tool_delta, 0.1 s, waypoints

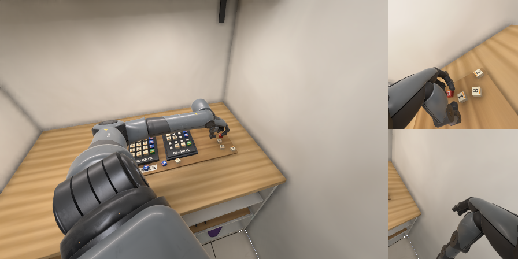R 340 199 133, 0 100 0, 77 0 64, 96, tips 17 -13 122, 29 106 123, 6 107 125, -18 107 121. L 126 557 570, -1 100 0, -88 -1 -48, 14, tips 17 -25 107, 26 -68 109, 6 -44 75, -13 -40 67. Base. Head 50 42. Camera 607, 0 67 75, 100 0 0

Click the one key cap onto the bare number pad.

R500499500500500501500 L504493505501500493499t500500501i500500500m500500499r500500499 B500500500 E497500
